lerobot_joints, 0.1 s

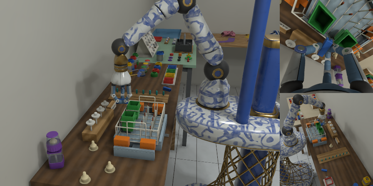R joints -7 23 17 107 -9 51 -74, 467 156 164, 1 0 -100, -22 98 0, 10, tips 0 -19 145, 5 8 142, -5 8 142. Torso joints 584. Base. Camera 121 1182 686, 23 -88 -41, -97 -24 -1
{"j1.pos": -7.0, "j2.pos": 23.1, "j3.pos": 17.2, "j4.pos": 107.0, "j5.pos": -8.7, "j6.pos": 50.9, "j7.pos": -74.1, "grip.pos": 7, "thumb_x.pos": 0.0, "thumb_y.pos": -19.3, "thumb_z.pos": 145.1, "index_x.pos": 4.8, "index_y.pos": 8.3, "index_z.pos": 141.9, "middle_x.pos": -5.0, "middle_y.pos": 8.2, "middle_z.pos": 142.5, "t1.pos": 583.8, "forward.pos": 0.0, "left.pos": 0.0, "turn_left.pos": 0.0}

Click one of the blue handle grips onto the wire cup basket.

{"j1.pos": -13.6, "j2.pos": 20.7, "j3.pos": 18.5, "j4.pos": 109.0, "j5.pos": -7.9, "j6.pos": 51.6, "j7.pos": -63.1, "grip.pos": 22, "thumb_x.pos": 0.0, "thumb_y.pos": 14.6, "thumb_z.pos": 123.1, "index_x.pos": -23.8, "index_y.pos": -14.3, "index_z.pos": 111.1, "middle_x.pos": 24.3, "middle_y.pos": -14.8, "middle_z.pos": 110.1, "t1.pos": 583.8, "forward.pos": 0.0, "left.pos": 0.0, "turn_left.pos": 0.0}
